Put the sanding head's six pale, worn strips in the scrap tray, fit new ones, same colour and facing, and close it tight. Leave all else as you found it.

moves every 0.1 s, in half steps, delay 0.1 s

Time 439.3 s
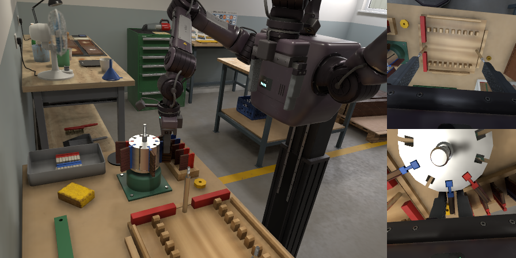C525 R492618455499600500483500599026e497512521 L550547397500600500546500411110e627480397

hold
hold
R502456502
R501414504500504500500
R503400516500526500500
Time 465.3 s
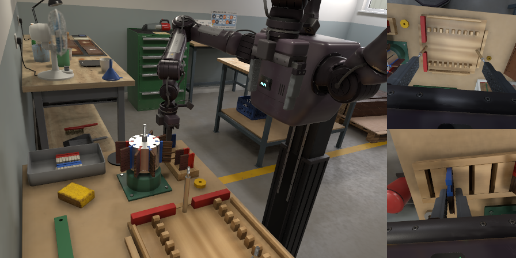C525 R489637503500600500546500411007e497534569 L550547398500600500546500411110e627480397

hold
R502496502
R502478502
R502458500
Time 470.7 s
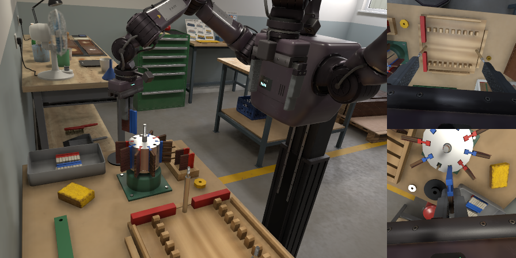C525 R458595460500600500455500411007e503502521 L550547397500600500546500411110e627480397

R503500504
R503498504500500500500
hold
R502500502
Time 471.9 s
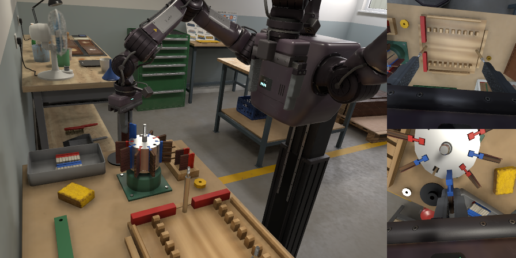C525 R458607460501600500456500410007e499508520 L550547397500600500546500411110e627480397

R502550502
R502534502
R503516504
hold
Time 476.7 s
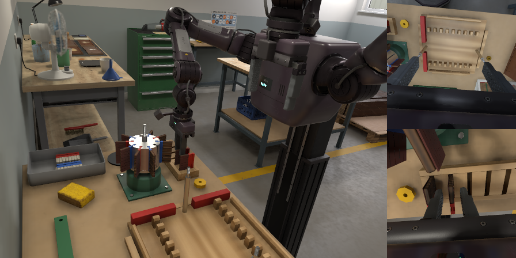C525 R503634477501600500453500588029e490528539 L550547397500600500546500411110e627480397

R503508504
hold
R502498502500500500471
R500498500
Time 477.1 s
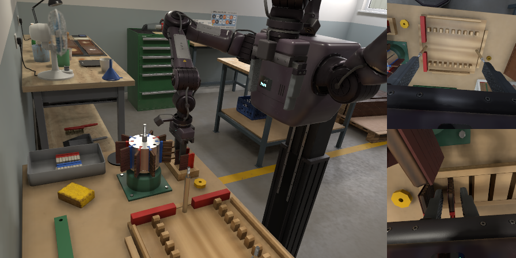C525 R503636477500600500453500588029e490529539 L550547397500600500546500411110e627480397

hold
hold
hold
hold
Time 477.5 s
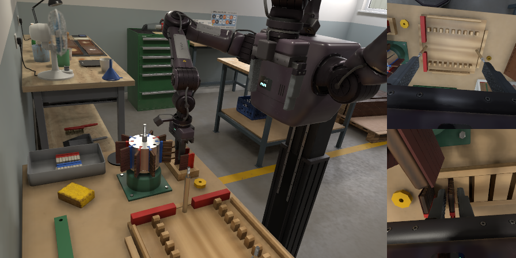C525 R503636477500600500453500589012e490529539 L550547397500600500546500411110e627480397

hold
hold
R502496502
R502478502
R500460502
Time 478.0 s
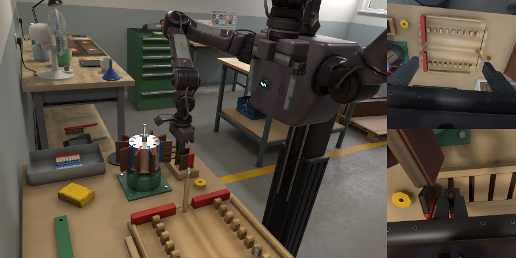C525 R503636477500600500453500588007e490528539 L550547397500600500546500411110e627480397

R502454502
R502460502
R502476502
hold
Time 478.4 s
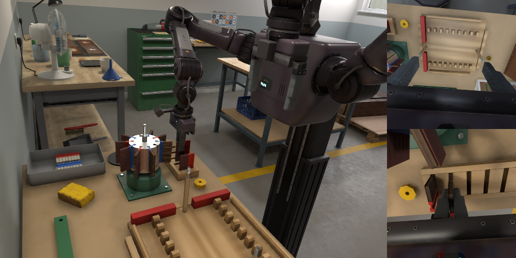C525 R503627477500600500454500589007e491524542 L550547397500600500546500411110e627480397

hold
hold
R502456502
R500412502
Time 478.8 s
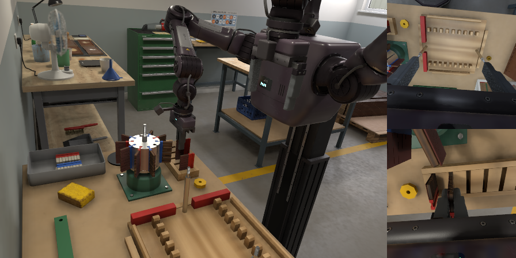C525 R503626477500600500453500589007e492524542 L550547397500600500546500411110e627480397

R498390500500504502500e522442520
R492384499500514500500e531428517
R470392493500540500500e538424507
R447410487500566500500e530444497
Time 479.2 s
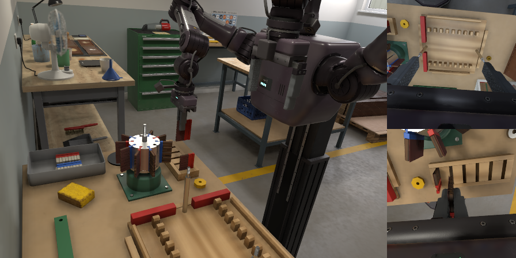C525 R502604477500600500458500591007e497511547 L550547398500600500546500411110e627480397

R434442484500580500500e521460482
R428472483500588500500e507480472
R426490483500592500500e493504471
R426500485500592500500e486518468
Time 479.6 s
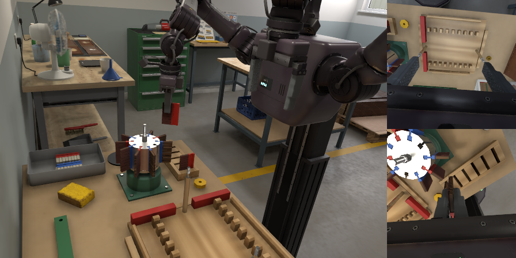C525 R486590472500600500525500597007e501503543 L550547397500600500546500411110e627479397

R428504485500590500500e487518464
R432506486500586500500e495508460
R447518487500570502500e494510465
R462528491500548502500
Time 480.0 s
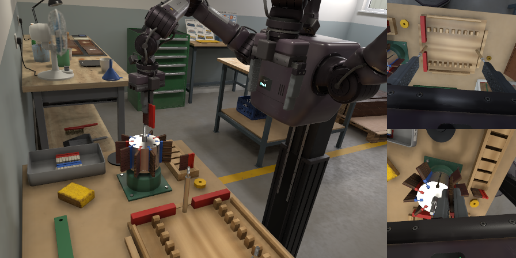C525 R470592469501600500580499560007e499505535 L550547397500600500546500411110e627480397

R481520497500524502500
R496506501498508502500
hold
hold
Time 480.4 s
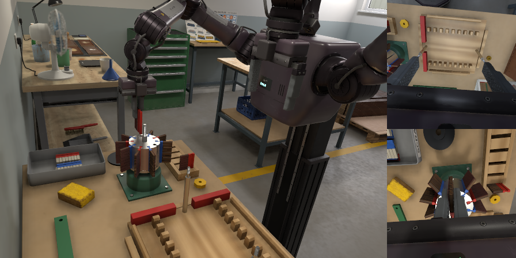C525 R466595468500600500589500546007e498508534 L550547397500600500546500411110e627480397

hold
hold
hold
hold
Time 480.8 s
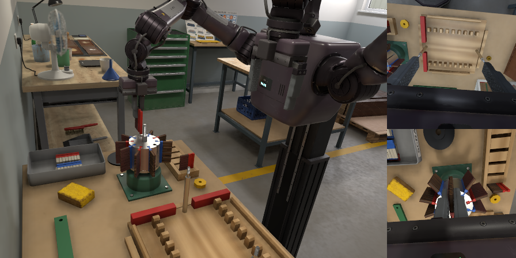C525 R466595468500600499589501546007e498508534 L550547397500600500546500411110e627480397

hold
R502498502
hold
hold
R502506502
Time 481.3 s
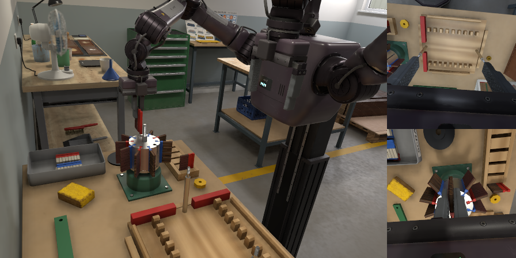C525 R466595468500600500589500546007e498508534 L550547397500600500546500411110e627480397

R502514502
R502518502
R502522502
R502536502
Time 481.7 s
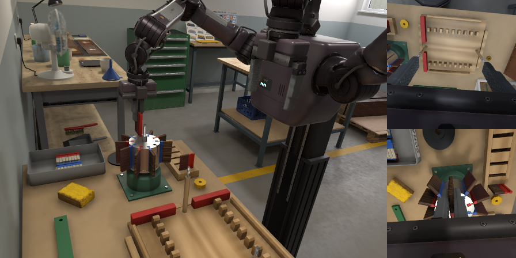C525 R466599468500600500589500546007e497509534 L550547397500600500546500411110e627480397

R502554502
R502564500
R502564500
R502550500e492522487
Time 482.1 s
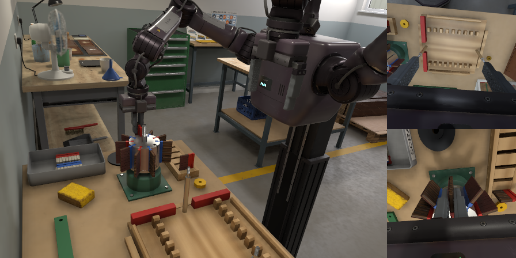C525 R466613468500600500589500546007e494516533 L550547397500600500546500411110e627480397

R502534500
R502516500500500500500
hold
hold
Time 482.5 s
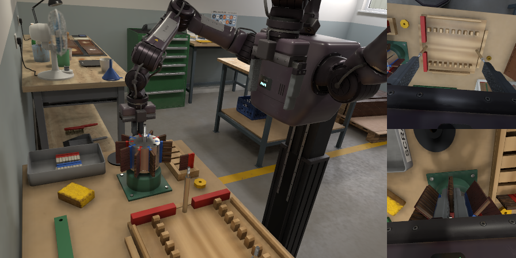C525 R466618468500600500589500547007e493518532 L550547398500600500546500411110e627480397

hold
R502500502500500500519
hold
hold
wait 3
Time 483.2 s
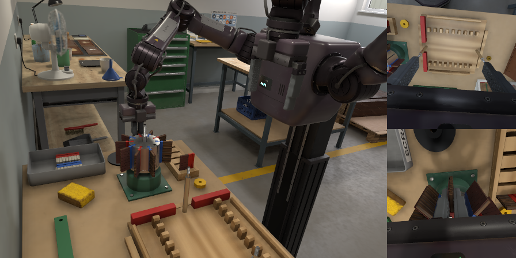C525 R466618468500600499588500547018e493518532 L550547397500600500546500411110e627480397

hold
R502498502
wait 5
R503498504
hold
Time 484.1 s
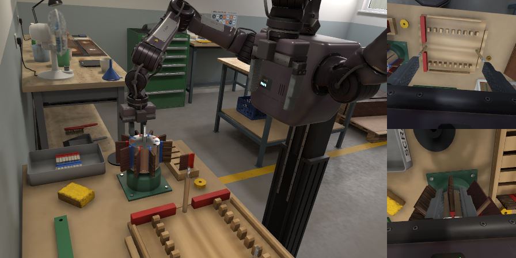C525 R466618468500600500589500547026e493518532 L550547397500600500546500411110e627480397

hold
hold
R502458502
R506418501500496500500
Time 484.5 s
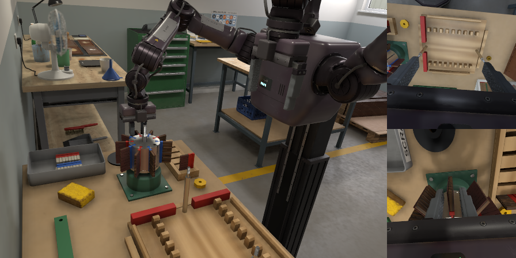C525 R466614468500600500589500547026e494517533 L550547397500600500546500411110e627480397

R527410501500472500500
R553424502500446500503e525448512
R571456501500428500500e522458510
R580488502500416500500e516474507
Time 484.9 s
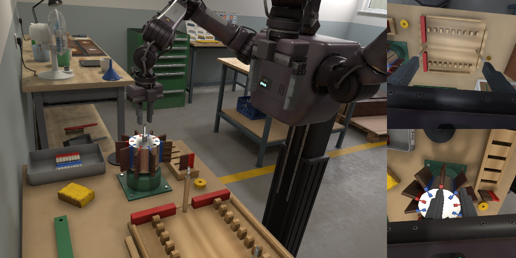C525 R476599468500600500566500575026e498506537 L550547397500600500546500411110e627480397

R582504501500412500500e511480504
R582510501500412500500e510482498
R584520501500410500500e509488492
R584532501500412500500e503496485
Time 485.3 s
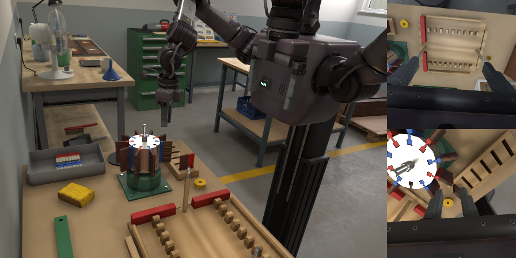C525 R494602468500600500502500600029e501502537 L550547397500600500546500411110e627480397

R573558501500422500500e495508472
R562582503500434500500
R539586503500460500500
R516572501500484498500
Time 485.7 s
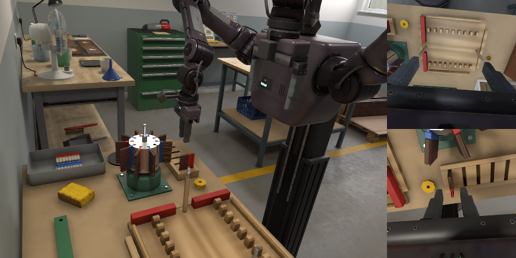C525 R507617468499600500455499589029e499506530 L550547397500600500546500411110e627480397

R504540501
R501512504
hold
hold
